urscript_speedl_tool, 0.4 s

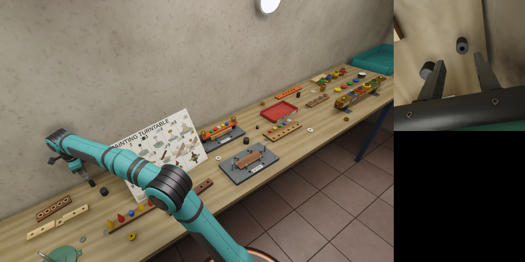R -630 741 636, 0 100 0, -51 0 86, 42. Base. Camera 840, -7 64 77, 99 11 0

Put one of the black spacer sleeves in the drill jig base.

speedl(in_tool([-0.002, 0.001, 0.026, 0.00, 0.00, 0.00]), a=5)
rq_move(157)
set_base([0.000, 0.000, 0.000])
